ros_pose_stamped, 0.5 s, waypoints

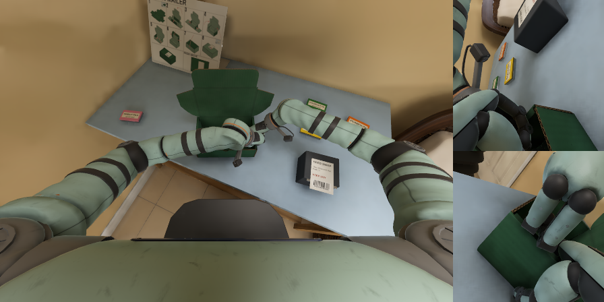R 445 -115 766, 0 -1 -100, 0 100 -1, 10, tips 13 31 103, 18 53 105, 3 54 105. L 405 -98 811, 29 10 -95, -26 96 2, 7, tips 13 -6 104, 13 -23 76, 4 -28 75. Base. Head 0 57. Camera 127 -1 1339, 42 0 -91, 0 -100 0
right_pose: {position: {x: 0.4449, y: -0.1153, z: 0.7659}, orientation: {x: -0.001, y: -1.000, z: 0.004, w: 0.002}}
right_gripper: {position: 0.0096}
right_thumb: {thumb_x: 0.0129, thumb_y: 0.0315, thumb_z: 0.1030}
right_index: {index_x: 0.0181, index_y: 0.0532, index_z: 0.1050}
right_middle: {middle_x: 0.0034, middle_y: 0.0540, middle_z: 0.1054}
left_pose: {position: {x: 0.4049, y: -0.0981, z: 0.8111}, orientation: {x: -0.129, y: 0.980, z: 0.032, w: 0.150}}
left_gripper: {position: 0.0071}
left_thumb: {thumb_x: 0.0127, thumb_y: -0.0057, thumb_z: 0.1045}
left_index: {index_x: 0.0132, index_y: -0.0228, index_z: 0.0762}
left_middle: {middle_x: 0.0045, middle_y: -0.0280, middle_z: 0.0747}
base: {forward: 0.0000, left: 0.0000, turn_left: 0.000}
head: {pan: 0.001, tilt: 1.000}

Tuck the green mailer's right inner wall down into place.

right_pose: {position: {x: 0.4446, y: -0.1149, z: 0.7653}, orientation: {x: 0.000, y: -1.000, z: -0.003, w: 0.003}}
right_gripper: {position: 0.0447}
right_thumb: {thumb_x: 0.0129, thumb_y: 0.0109, thumb_z: 0.1043}
right_index: {index_x: 0.0181, index_y: 0.0688, index_z: 0.1049}
right_middle: {middle_x: 0.0034, middle_y: 0.0685, middle_z: 0.1054}
left_pose: {position: {x: 0.4050, y: -0.0960, z: 0.8020}, orientation: {x: -0.127, y: 0.979, z: 0.046, w: 0.152}}
left_gripper: {position: 0.0129}
left_thumb: {thumb_x: 0.0126, thumb_y: -0.0055, thumb_z: 0.1044}
left_index: {index_x: 0.0181, index_y: -0.0348, index_z: 0.0791}
left_middle: {middle_x: 0.0053, middle_y: -0.0280, middle_z: 0.0742}
